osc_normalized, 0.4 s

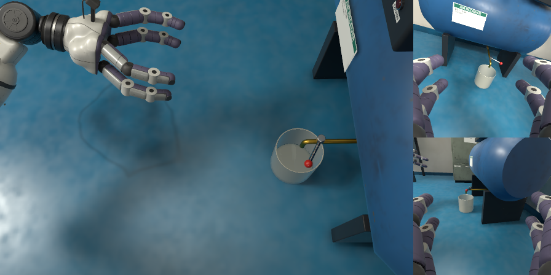R 697 -108 357, 44 89 -7, 90 -44 9, 202, tips 29 -117 235, 29 116 235, -29 116 235, -29 -116 235. L 526 698 407, 91 -32 -25, -25 -93 28, 167, tips 29 99 235, 29 -94 235, -29 -94 235, -29 93 235. Camera 545 188 1143, 3 36 -93, 98 -20 -4

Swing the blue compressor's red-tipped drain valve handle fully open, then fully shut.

[0.000, 0.001, 0.000, 0.000, 0.000, 0.000, -1.00, 0.000, 0.000, 0.000, 0.000, 0.000, 0.000, 0.000, 0.000, 0.000, 0.000, 0.000, 0.000, 0.455, -0.337, -0.099, 0.215, 0.308, -0.214, -0.36, 0.000, -0.070, 0.000, 0.000, 0.091, -0.001, 0.000, 0.091, -0.001, 0.000, -0.091, -0.001]
